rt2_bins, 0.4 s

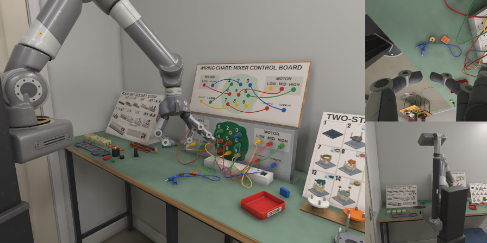R 341 -373 146, -13 -13 -98, 58 -82 3, 15, tips 0 -20 157, 30 125 156, 0 18 160, -30 125 157. Base. Camera -404 -715 416, 90 39 -22, 39 -92 -1

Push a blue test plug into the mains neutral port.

0 133 134 80 126 132 77 229 128 128 128 128 128 128 128 128 128 128 128 128 128 128 128
